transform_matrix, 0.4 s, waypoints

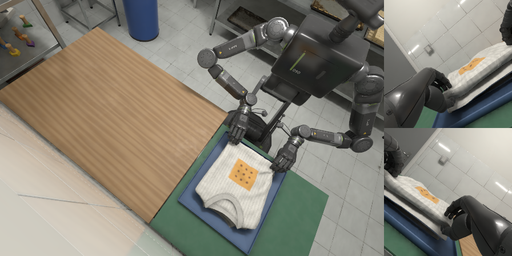R 439 -100 64, 70 13 -71, 69 13 71, 23, tips 15 28 125, 21 66 125, 4 66 125, -13 66 122, -28 69 109. L 445 115 62, 70 -7 -71, -70 7 -71, 24, tips 15 -27 124, 21 -66 125, 4 -66 125, -13 -66 122, -27 -68 109. Base. Camera 901 -188 945, -40 -14 -91, -54 84 11
right matrix: -0.184 0.693 0.697 0.439 0.983 0.133 0.127 -0.100 -0.005 0.708 -0.706 0.064; gripper: 0.023; thumb: 0.015 0.028 0.125; index: 0.021 0.066 0.125; middle: 0.004 0.066 0.125; ring: -0.013 0.066 0.122; little: -0.028 0.069 0.109
left matrix: -0.093 -0.705 0.703 0.445 -0.996 0.067 -0.065 0.115 -0.001 -0.706 -0.708 0.062; gripper: 0.024; thumb: 0.015 -0.027 0.124; index: 0.021 -0.066 0.125; middle: 0.004 -0.066 0.125; ring: -0.013 -0.066 0.122; little: -0.027 -0.068 0.109
base: 0.000 0.000 0.000

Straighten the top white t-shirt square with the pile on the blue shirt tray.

right matrix: -0.184 0.693 0.697 0.439 0.983 0.133 0.127 -0.100 -0.005 0.708 -0.706 0.066; thumb: 0.015 0.027 0.125; index: 0.021 0.067 0.125; little: -0.028 0.068 0.110
left matrix: -0.093 -0.705 0.703 0.445 -0.996 0.067 -0.065 0.115 -0.001 -0.706 -0.708 0.064; ring: -0.013 -0.067 0.122; little: -0.028 -0.067 0.109
